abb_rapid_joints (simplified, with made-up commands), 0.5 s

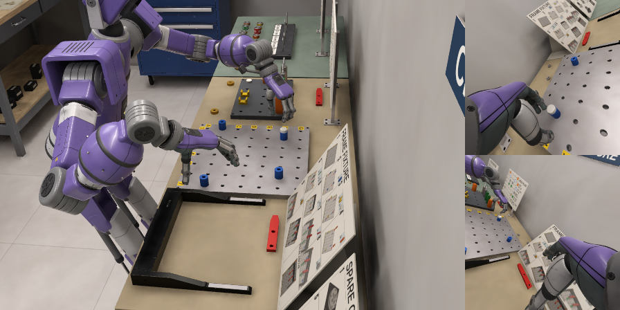R joints 19 59 36 114 90 -91 -20, 388 -383 243, 14 10 -98, 81 56 17, 96, tips 15 -12 123, 21 106 124, 4 106 125, -13 107 122. L joints 58 48 -41 104 62 -67 -1, 511 180 73, 0 0 -100, -78 63 0, 43, tips 15 -18 124, 24 -76 125, 6 -76 125, -10 -40 66. Torso joints 495. Base. Camera 626 -1335 924, -15 82 -55, 99 15 -6
T_ROB_R: MoveAbsJ [19.4,59.2,35.7,114.0,90.2,-90.7,-20.1], v10, fine, tool0;
T_ROB_R: g_MoveTo 96.0;
T_ROB_R: Set_thumb [15.0,-12.1,123.0];
T_ROB_R: Set_index [21.1,105.8,124.2];
T_ROB_R: Set_middle [4.0,106.4,125.3];
T_ROB_R: Set_ring [-12.5,106.8,121.6];
T_ROB_L: MoveAbsJ [57.9,48.3,-41.1,103.6,62.2,-66.5,-1.0], v10, fine, tool0;
T_ROB_L: g_MoveTo 42.9;
T_ROB_L: Set_thumb [15.5,-18.0,124.3];
T_ROB_L: Set_index [23.8,-75.7,125.1];
T_ROB_L: Set_middle [6.4,-76.1,125.1];
T_ROB_L: Set_ring [-10.1,-40.5,66.0];
Set_torso [494.7];
Set_base [0.0,0.0,0.0];

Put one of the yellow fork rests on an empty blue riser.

T_ROB_R: MoveAbsJ [19.5,59.3,35.6,114.0,90.2,-90.7,-20.1], v10, fine, tool0;
T_ROB_R: Set_thumb [14.9,-12.0,123.1];
T_ROB_R: Set_index [21.1,105.6,124.3];
T_ROB_R: Set_middle [3.9,106.3,125.3];
T_ROB_R: Set_ring [-12.6,106.7,121.6];
T_ROB_L: MoveAbsJ [42.6,70.1,-31.0,115.5,65.6,-57.7,10.6], v300, fine, tool0;
T_ROB_L: g_MoveTo 42.8;
T_ROB_L: Set_thumb [15.6,-18.5,124.3];
T_ROB_L: Set_index [23.7,-75.4,125.1];
T_ROB_L: Set_ring [-10.1,-40.4,66.1];
Set_base [-0.2,0.2,0.0];
